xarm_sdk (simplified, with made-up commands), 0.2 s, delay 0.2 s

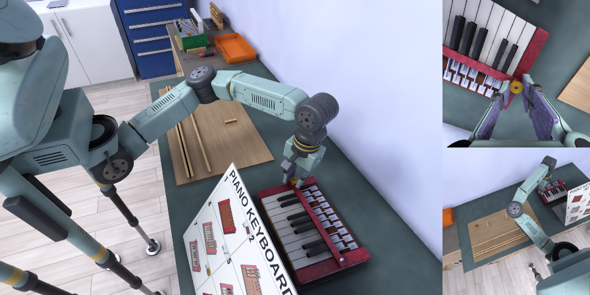R 730 -178 74, 0 0 -100, -44 90 0, 22. Base. Camera 436 -501 641, 16 66 -73, 96 -28 -4
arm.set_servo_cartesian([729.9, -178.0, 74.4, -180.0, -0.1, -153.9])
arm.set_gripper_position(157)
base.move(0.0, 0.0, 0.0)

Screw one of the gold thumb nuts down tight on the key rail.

arm.set_servo_cartesian([729.9, -177.9, 74.4, -180.0, -0.2, -203.5])
arm.set_gripper_position(125)
base.move(-0.2, 0.0, 0.0)
